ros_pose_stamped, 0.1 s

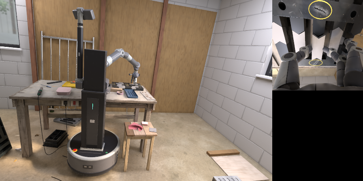R 647 -421 64, 7 0 -100, 98 18 7, 33, tips 0 -29 176, 30 95 177, 0 27 178, -30 95 176. Base. Camera -1557 -324 600, 96 -6 -28, -3 -99 11
pose: {position: {x: 0.6471, y: -0.4206, z: 0.0640}, orientation: {x: 0.639, y: 0.769, z: 0.021, w: 0.026}}
gripper: {position: 0.0325}
thumb: {thumb_x: 0.0000, thumb_y: -0.0291, thumb_z: 0.1757}
index: {index_x: 0.0303, index_y: 0.0945, index_z: 0.1766}
middle: {middle_x: 0.0000, middle_y: 0.0267, middle_z: 0.1777}
ring: {ring_x: -0.0303, ring_y: 0.0948, ring_z: 0.1760}
base: {forward: 0.0000, left: 0.0000, turn_left: 0.000}

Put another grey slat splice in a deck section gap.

pose: {position: {x: 0.6468, y: -0.4181, z: 0.0621}, orientation: {x: 0.639, y: 0.768, z: 0.006, w: 0.042}}
gripper: {position: 0.0174}
thumb: {thumb_x: 0.0000, thumb_y: -0.0175, thumb_z: 0.1725}
index: {index_x: 0.0303, index_y: 0.0944, index_z: 0.1767}
middle: {middle_x: 0.0000, middle_y: 0.0105, middle_z: 0.1726}
ring: {ring_x: -0.0303, ring_y: 0.0947, ring_z: 0.1760}
